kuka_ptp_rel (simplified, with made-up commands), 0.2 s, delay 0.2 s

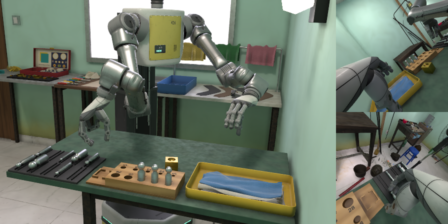R joints 29 10 45 98 -39 -115 74, 442 -601 898, 21 14 -97, -60 -76 -24, 36, tips 14 25 134, 26 77 135, 7 77 135, -11 43 71. L joints 53 1 -34 65 69 -46 -39, 717 -212 927, 13 -48 -87, -24 84 -50, 93, tips 10 4 133, 25 -106 136, 6 -106 136, -11 -107 132. Torso joints 768. Base. Camera 1356 -1152 1303, -69 66 -28, 69 73 2

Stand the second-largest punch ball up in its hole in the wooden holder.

R: PTP_REL {A1 3.83, A2 0.53, A3 5.84, A4 -5.92, A5 -8.17, A6 0.09, A7 -2.28}
R: GRIP(36.2)
L: PTP_REL {A1 -0.05, A2 -0.02, A3 0.00, A4 -0.11, A5 0.09, A6 0.06, A7 -0.18}
L: GRIP(93.9)
SET_torso({t1 1.2})
